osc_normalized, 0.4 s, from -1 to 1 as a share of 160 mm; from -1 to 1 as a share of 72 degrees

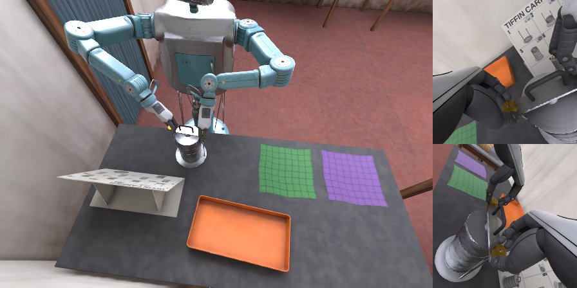R 482 -63 235, 1 11 -99, 59 81 9, 26, tips 16 26 124, 21 67 125, 4 68 126. L 496 83 234, -1 -10 -99, -99 -11 2, 25, tips 15 -27 124, 21 -67 125, 4 -67 125. Base. Camera 988 185 965, -51 -4 -86, -10 99 2

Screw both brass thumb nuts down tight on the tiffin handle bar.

[-0.001, 0.001, -0.007, 0.000, 0.000, 0.000, 0.94, 0.012, 0.117, -0.038, -0.004, -0.081, -0.024, 0.000, -0.048, -0.017, 0.000, -0.001, -0.003, -0.004, 0.005, 0.000, 0.56, 0.002, -0.008, 0.001, 0.000, 0.012, 0.000, 0.000, 0.024, 0.004, 0.000, 0.000, 0.000]
